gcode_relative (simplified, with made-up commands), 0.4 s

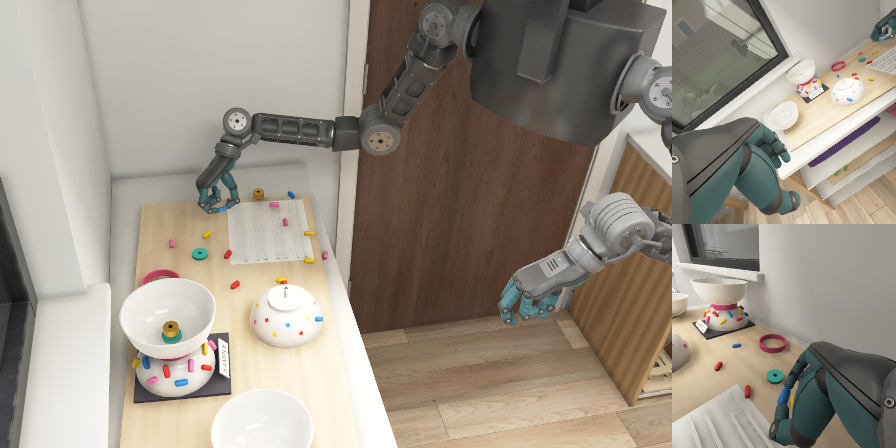R 464 -555 79, 16 46 -87, 96 -26 4, 12, tips 17 27 106, 18 64 108, 7 44 68, -10 41 61. L 518 242 313, 0 0 -100, -77 64 0, 40, tips 15 -19 125, 23 -74 125, 6 -74 125, -10 -40 66. Base. Camera 1408 492 1183, -62 -46 -63, -62 78 4

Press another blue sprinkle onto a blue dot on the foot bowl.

T1 G91 G1 X37.4 Y98.9 Z-2.6 A17.7 B-3.4 C-4.9 S9.7
T2 G91 G1 X0.0 Y0.0 Z0.0 A0.0 B0.0 C0.0 S39.8
